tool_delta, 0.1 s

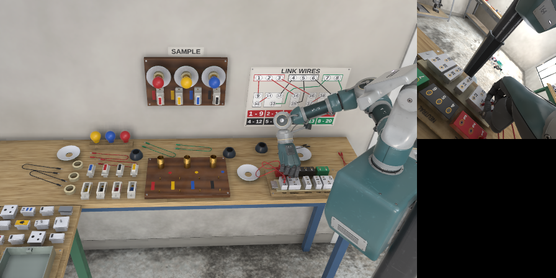R 354 1008 1039, 0 100 -5, 23 -5 -97, 0, tips 16 42 104, 20 52 105, 7 45 63, -10 43 56, -22 42 50. Base. Camera 1916, 2 63 78, 100 -3 0

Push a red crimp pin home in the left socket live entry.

R506501518500501500500t506524483i506476482m500500500r500500500l500500500 B500500500
